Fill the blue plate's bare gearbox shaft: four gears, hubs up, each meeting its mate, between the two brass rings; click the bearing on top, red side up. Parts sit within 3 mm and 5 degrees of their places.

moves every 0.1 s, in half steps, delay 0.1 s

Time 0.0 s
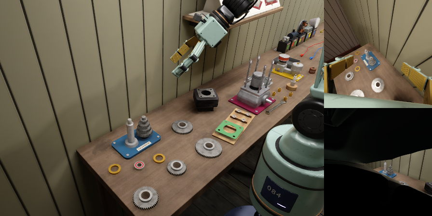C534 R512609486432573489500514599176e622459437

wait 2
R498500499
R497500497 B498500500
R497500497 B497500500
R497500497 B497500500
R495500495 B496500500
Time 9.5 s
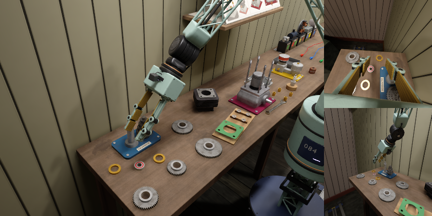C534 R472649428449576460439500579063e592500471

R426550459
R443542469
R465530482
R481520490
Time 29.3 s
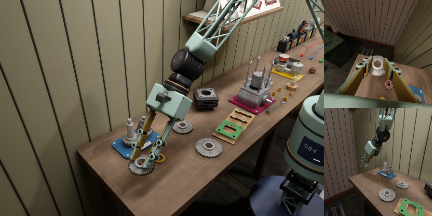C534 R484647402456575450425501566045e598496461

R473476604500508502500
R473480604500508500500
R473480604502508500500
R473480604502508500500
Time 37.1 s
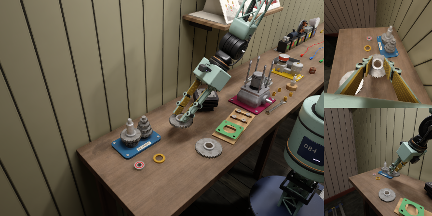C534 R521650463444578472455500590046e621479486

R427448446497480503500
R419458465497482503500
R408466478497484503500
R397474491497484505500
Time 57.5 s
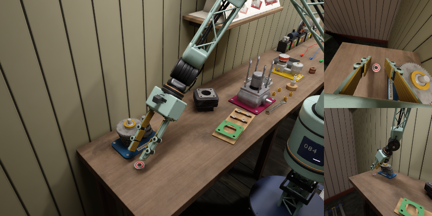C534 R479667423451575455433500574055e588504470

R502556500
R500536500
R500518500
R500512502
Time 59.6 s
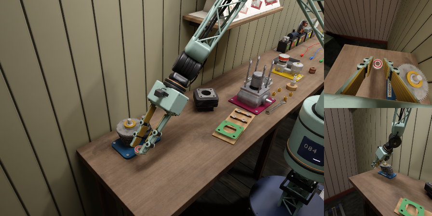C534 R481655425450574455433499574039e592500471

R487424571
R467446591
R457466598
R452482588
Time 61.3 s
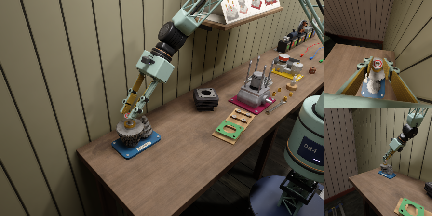C534 R469642454451574455432500574039e595497489

R500520500
R500522500
R500522500
R500512500
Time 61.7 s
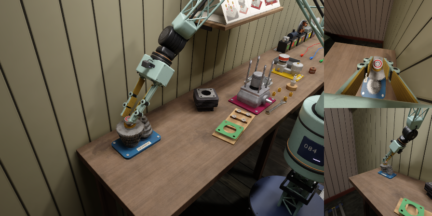C534 R469647454451574455432500574039e592499489

R500504500
hold
hold
R500500500500500500514
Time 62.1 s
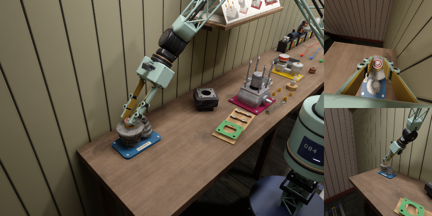C534 R469647454451574455433500574039e592499489

R500498500500500500500
R500494500
R500490500
R502482500
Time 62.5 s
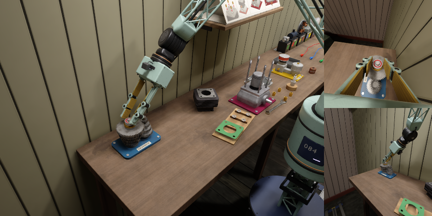C534 R469647454451574455432500574052e592499489

R500480500
R500486500
R500496500
hold
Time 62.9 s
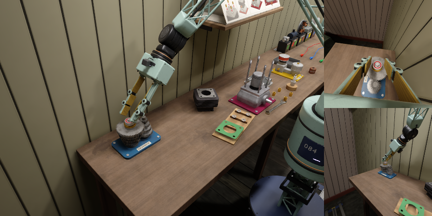C534 R469644454451574455433500574053e594497489

R500500500500500500468
hold
hold
hold
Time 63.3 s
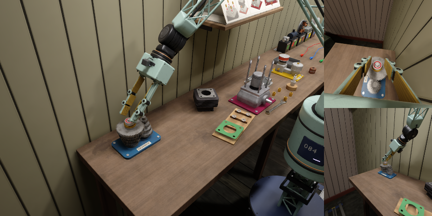C534 R469644454451574455433500574052e594497489

hold
hold
hold
R500506500
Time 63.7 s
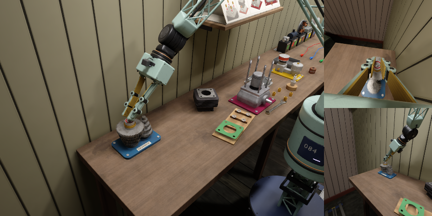C534 R469644454451574455433500574021e594497489

R500510500
R500514500
R500510500
R500508500
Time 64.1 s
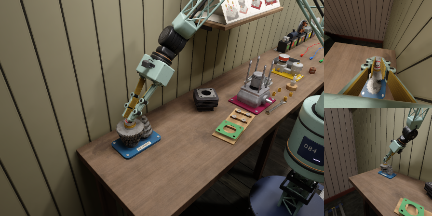C534 R469645454451574455433500574021e593498489

hold
hold
R500518498
R500530500
R500538500
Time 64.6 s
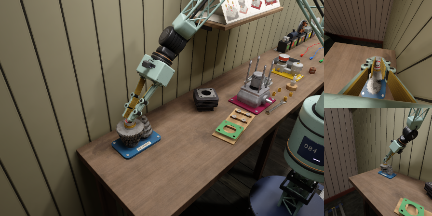C534 R469646454450574455433500574021e593498489

R500546500
hold
R500548498
hold
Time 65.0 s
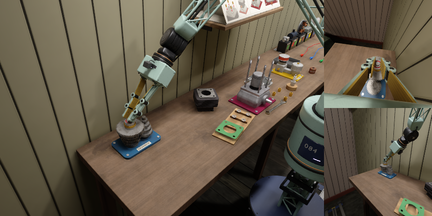C534 R469646454449572454433500574021e592499490

hold
R500522498
R500500498
R500494498
R500492500502500500529
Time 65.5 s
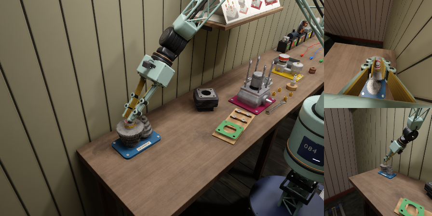C534 R469646454450574454433500574021e593498489

hold
hold
hold
hold
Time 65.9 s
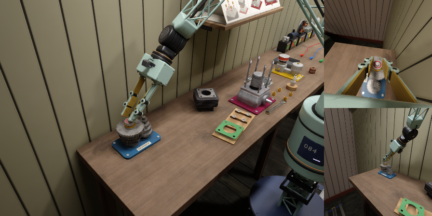C534 R469645454451574455433500574049e594498489

hold
hold
R500508500
R500518500
R500518500
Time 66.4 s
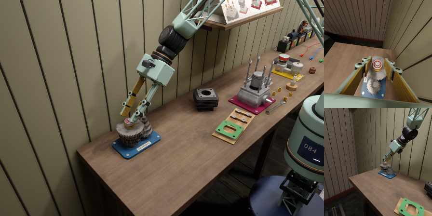C534 R469645454451574455433500574050e593498489

hold
hold
hold
R500502498500500500460
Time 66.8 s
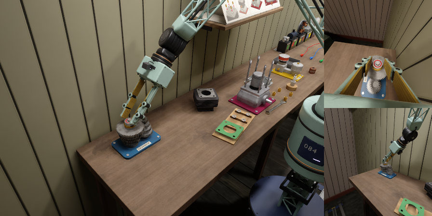C534 R469647454451574455433500574050e592499489

R500500498500500500460
R500500500500500500460
R500500500500500500460
R500500500500500498460
hold
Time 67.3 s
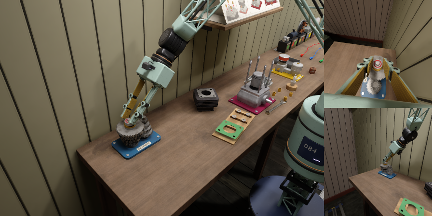C534 R469647454450574455433500574039e592499489

R502498500
R502496500
R502494500
hold
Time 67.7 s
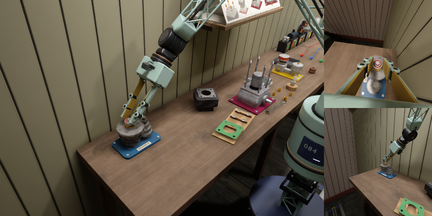C534 R469647454451575455433500574039e592499489

hold
R502494500498500500516
hold
R500494500500500500500
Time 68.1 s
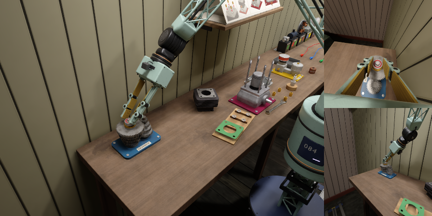C534 R469647454451575455433500574039e592499489

hold
hold
hold
R502492500
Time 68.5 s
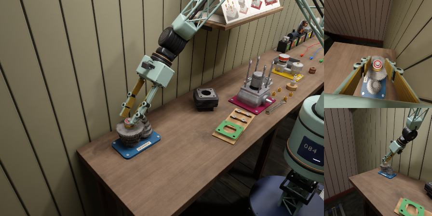C534 R469646454451575455433500574055e593499489

R502476501
R508450508
R519428520
R530420528500500500540
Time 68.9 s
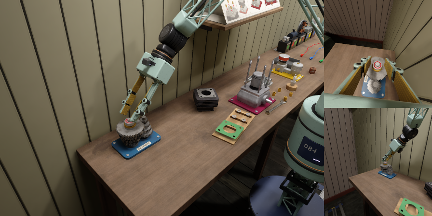C534 R469641455451574455433500574055e596496489

R535428530500500500540
R529448526500500498540
R521466517500498498540
R511480512500498498533
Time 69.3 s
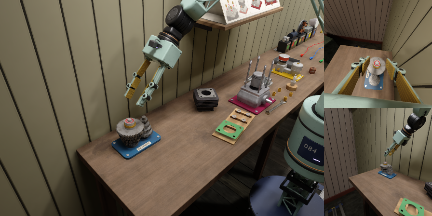C534 R476627460450574455433500574072e607487491

R506490507
R503494503
hold
hold
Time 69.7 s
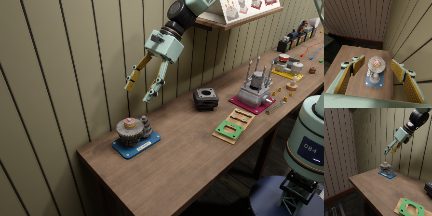C534 R477623462451574455432500574105e610486492

hold
hold
hold
hold
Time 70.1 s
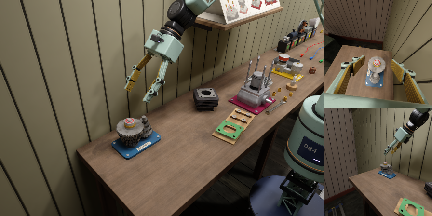C534 R477623462451574455432500574105e610486492

hold
hold
hold
hold
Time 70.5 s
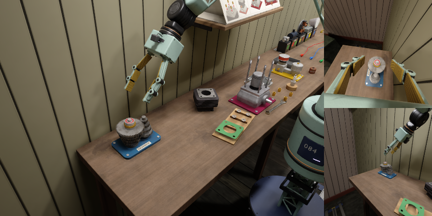C534 R477623462451574455432500574105e610486492

done
